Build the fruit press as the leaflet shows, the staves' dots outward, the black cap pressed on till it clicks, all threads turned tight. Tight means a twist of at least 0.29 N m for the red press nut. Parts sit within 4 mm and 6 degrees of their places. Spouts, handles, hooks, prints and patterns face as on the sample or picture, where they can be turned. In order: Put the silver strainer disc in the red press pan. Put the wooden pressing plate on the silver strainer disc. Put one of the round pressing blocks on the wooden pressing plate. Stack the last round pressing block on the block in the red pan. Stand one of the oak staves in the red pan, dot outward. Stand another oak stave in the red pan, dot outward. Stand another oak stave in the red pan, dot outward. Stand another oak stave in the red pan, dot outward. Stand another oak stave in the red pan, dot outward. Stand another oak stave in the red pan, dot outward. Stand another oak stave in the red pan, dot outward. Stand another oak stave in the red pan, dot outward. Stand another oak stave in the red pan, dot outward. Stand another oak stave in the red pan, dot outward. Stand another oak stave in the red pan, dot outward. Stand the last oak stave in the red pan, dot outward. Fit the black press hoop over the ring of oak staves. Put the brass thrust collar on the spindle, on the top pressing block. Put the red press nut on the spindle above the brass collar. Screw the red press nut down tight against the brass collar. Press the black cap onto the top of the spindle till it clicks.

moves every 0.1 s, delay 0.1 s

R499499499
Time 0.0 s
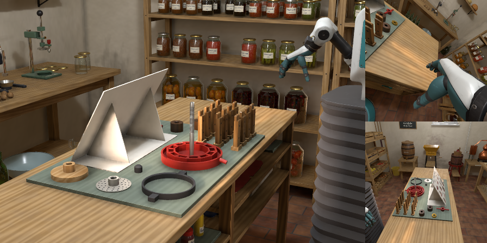C517 R616606766500600500419500559096t515488623i521606624m504606625r487607622l472604602e700603764

hold
Ri501500500r500489501l500498501
Ri502500500m501500500r500458494l502476507
Rm502500500r502437467l506446496
Rm502500500r503451448l507440468
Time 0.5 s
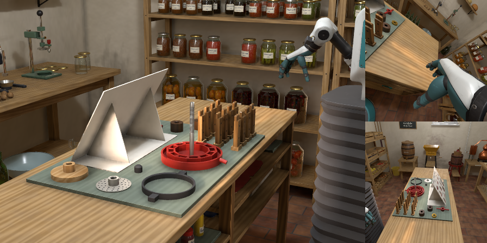C517 R616606767500600500419500559096t515488623i523605624m505606625r487575619l473587608e700603764

Ri501500500l505464455
Rl501490466
Rl500501485
Rt500501500i500499500m500499500r500501495l500501494
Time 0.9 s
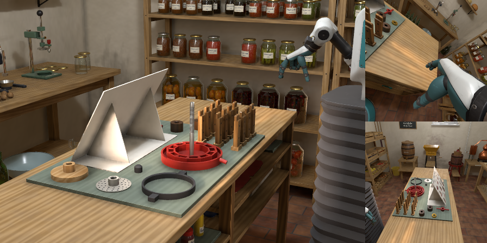C517 R616606767500600500419500559096t515488623i524605624m506606625r490539571l479538564e700603764

R494499497498501503500t500512501i500485501m500488500
R485499496494503507500i500485501
R473499494489506513500t500514501i500488500m500488500
R461497494484508519500t500512500i500489500m500488500
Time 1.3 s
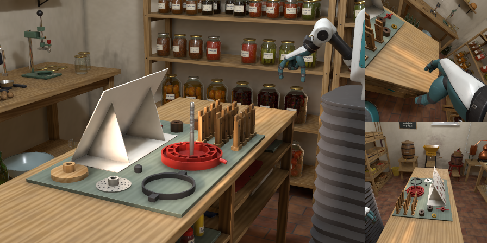C517 R612606766494600494421498561079t515499624i524591625m506595625r490540566l479539560e699604763

R456495495481509522500t500513500i500489500m500488500
R455492496479510524500t500506500i500495500m500490500
R458489497479510523500t500504500i500497500m500495500
R460486499479510523500t500504500i500497500
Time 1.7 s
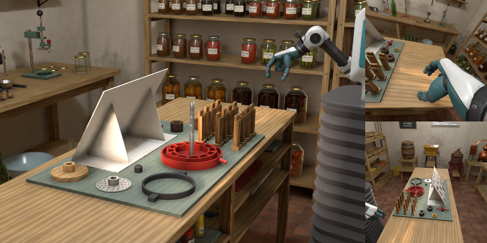C517 R594604763463589472431494572055t515511624i524581625m506581625r490540566l479539560e694609758

R462483501479510523500t501519497i499489499m500492498r500500498l500501498
R465481503478510523500t500507499i500496499m500495499r500500499l501500500
R468478505477509522500t500496500i500503500m500501500r500500501l500500501
R471476507477509522500r500500501
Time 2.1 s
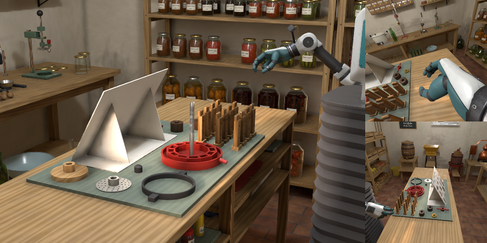C517 R579596764435562456442498582037t515523623i523574625m506575624r490540565l479539559e689614753

R473474510477510522500
R476474512477510521500
R478472514477509521500
R481472516477508522500
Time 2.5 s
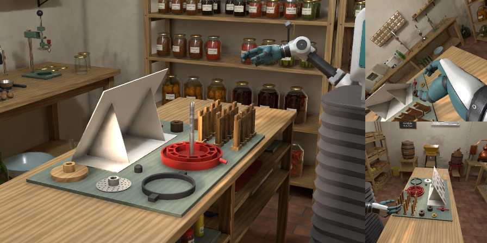C517 R567585768416524451452510587050t515515624i523579625m506579625r490540566l478539560e683616749

R484472518477508522500
R487471520477508522500
R490470522477508522500
R493471524477507522500
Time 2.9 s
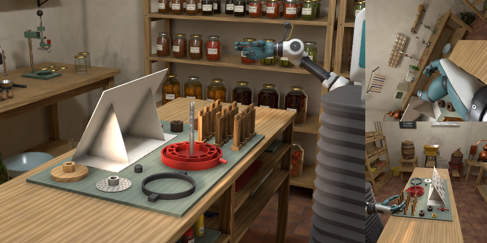C517 R561573777410483460456525586050t515514624i523579625m506579625r490540566l478539560e676617746

R496472526477507521500
R498473528477507522500
R501474529477507522500
R503475530477506523500
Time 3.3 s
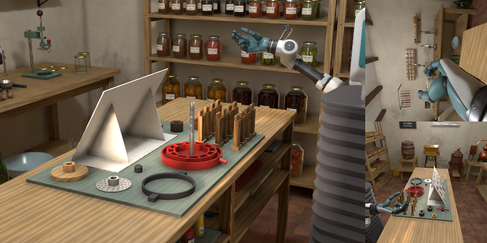C517 R560561789418447479455538580050t515514624i523579625m506579625r490540566l478539560e669617744

R505476531477506523500
R507478532477506523500
R508482527481505520500
R507487519487503515500
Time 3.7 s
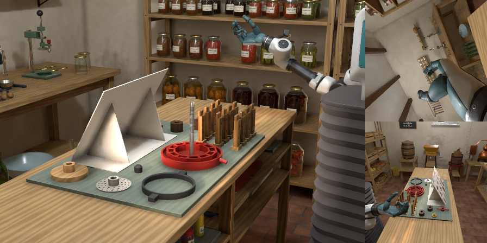C517 R562551803438421506447547571050t515514624i523579625m506579625r490540566l478539560e663615744

R505491513490502511500e485498493
R505492512491502509500e485499491
R504494511491502508500e488498495
R506491515490503511500e492495503
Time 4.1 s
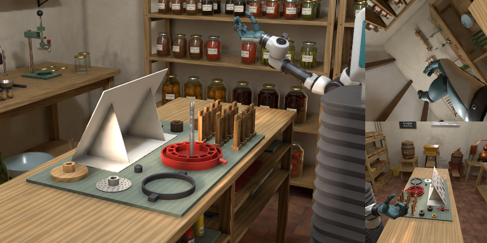C517 R565548810451415519442548565050t515514624i523579625m506579625r490540566l478539560e657614743

R510489523485504517500e490492506
R513488530481505522500
R515488532479505525500
R515490531479505525500
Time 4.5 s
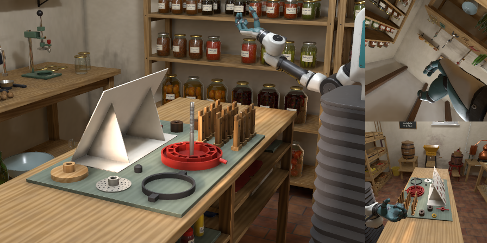C517 R570544821474412540433546558050t515514624i523579625m506579625r490540566l478539560e653611744

R516492530479505526500
R516493528480505525500
R516495527480506526500
R513496522484505521500
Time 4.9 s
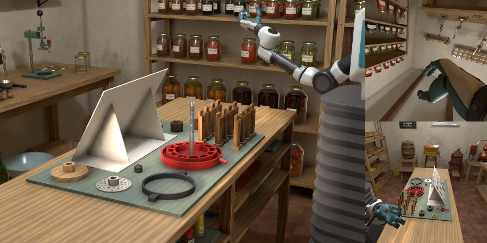C517 R578542835507424564422536552050t515514624i523579625m506579625r490540566l478539560e646605746

R507497511491503512500
hold
hold
hold
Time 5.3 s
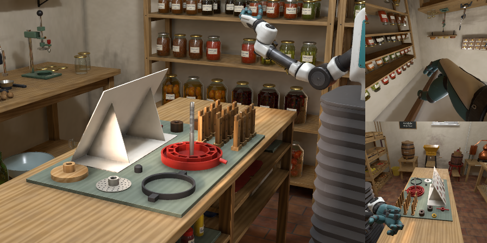C517 R581542840520434572419530551050t515514624i523579625m506579625r490540566l478539560e642601748

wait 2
R500497497
R501496497
R501496497
hold
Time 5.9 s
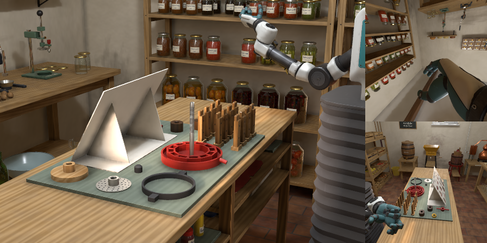C517 R581542839520434572419531551050t515514624i523579625m506579625r490540566l478539560e641601747

hold
R506498507492502510500
R511498517485504520500
R513497521482506526500
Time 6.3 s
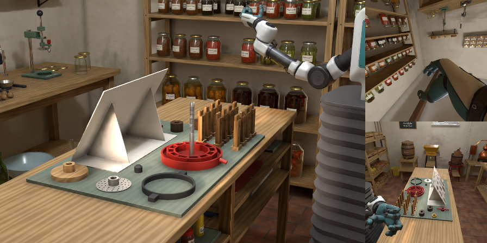C517 R582542842527441576418527550050t515514624i523579625m506579625r490540566l478539560e641600747

R513499520481506526500
R512498517481506526500
R511497514481506526500
R509497511481507526500
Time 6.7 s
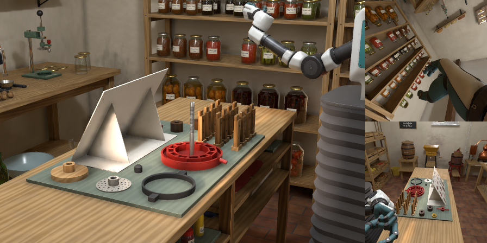C517 R588543851549475584415510552050t515514624i523579625m506579625r490540566l478539560e634591751

R508496509481507526500
R506495506481507526500
R505493504481507526500
R504490501481507525500
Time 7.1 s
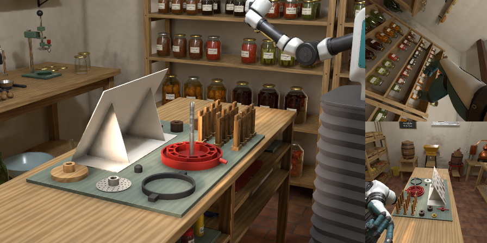C517 R591544854558517580420495560050t515514624i523579625m506579625r490540566l478539560e629578754

R503487498480507525500
R502484494480507525500
R501481491480507525500
R500477488480506524500
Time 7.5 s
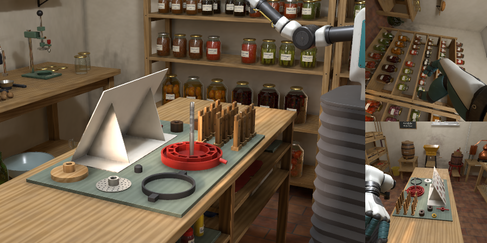C517 R592541853553556564430487570050t515514624i523579625m506579625r490540566l478539560e626563758

R500474485480506523500
R500475485482504519500
R500479487486503515500
R501487492
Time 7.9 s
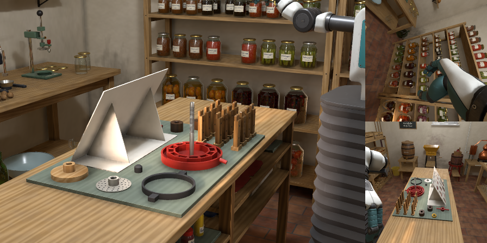C517 R591534848536583542439487578050t515514624i523579625m506579625r490540566l478539560e625546760

R501494496498501503500
hold
R500498498500500500500
R500498498
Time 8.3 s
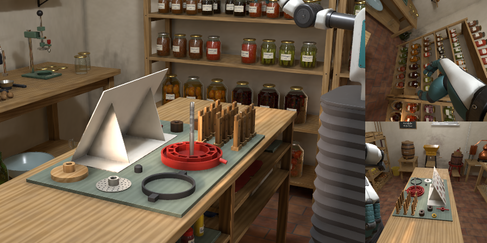C517 R591532847533587538440487579050t515514624i523579625m506579625r490540566l478539560e626542761

hold
hold
B501502503
B502509511
B505518523
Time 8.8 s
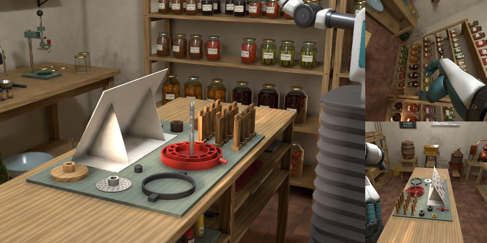C517 R590532846532587538440488579050t515514624i523579625m506579625r490540566l478539560e626542760

B507529536
B509538548
B511546558
B512552566
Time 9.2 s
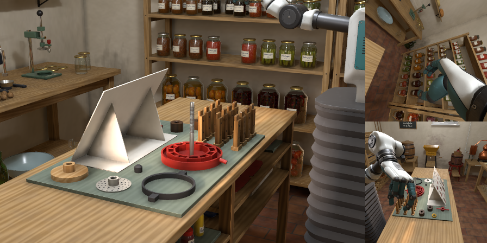C517 R559532827528587542431488571050t515514624i523579625m506579625r490540566l478539560e608542748

B513558572
B513560576
B513562578
B513563580
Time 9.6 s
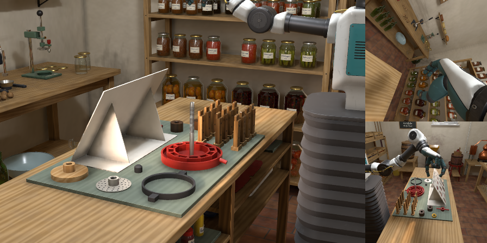C517 R508532784518587547417488555050t515514624i523579625m506579625r490540566l478539560e575542719

B513561577
B512557572
B512552566
B511546558
